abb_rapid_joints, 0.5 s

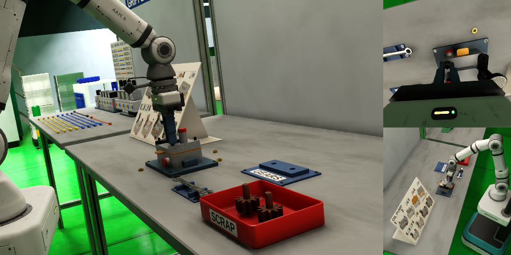R joints -18 17 117 0 46 9, 482 137 90, 0 0 -100, -15 99 0, 12. Torso joints 442. Camera 355 -971 301, 16 97 -17, 97 -18 -13
MoveAbsJ [-18.0,16.7,117.4,-0.1,45.7,9.4], vmax, fine, tool0;
g_MoveTo 12.0;
Set_torso [441.6];

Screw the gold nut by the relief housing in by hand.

MoveAbsJ [-18.1,16.7,117.6,-0.1,45.5,9.5], vmax, fine, tool0;
g_MoveTo 27.0;
